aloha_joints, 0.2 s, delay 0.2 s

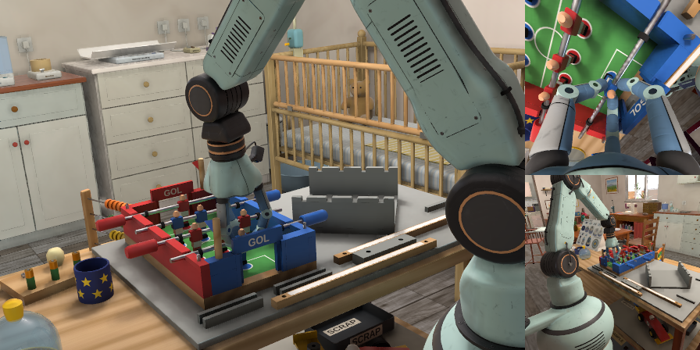R joints 64 16 116 4 43 -162, 140 -397 88, -11 -6 -99, -10 99 -5, 19, tips 0 -17 146, 15 9 147, -16 9 147. Torso joints 163. Base. Camera 519 505 489, -41 -87 -29, -89 44 -7
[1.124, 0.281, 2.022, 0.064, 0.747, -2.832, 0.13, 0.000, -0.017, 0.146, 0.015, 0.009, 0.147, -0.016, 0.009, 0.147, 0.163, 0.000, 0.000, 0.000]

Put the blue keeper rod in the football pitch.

[1.124, 0.281, 2.022, 0.064, 0.748, -2.832, 0.01, 0.000, -0.013, 0.145, 0.008, 0.005, 0.145, -0.010, 0.006, 0.145, 0.163, 0.000, 0.000, 0.000]
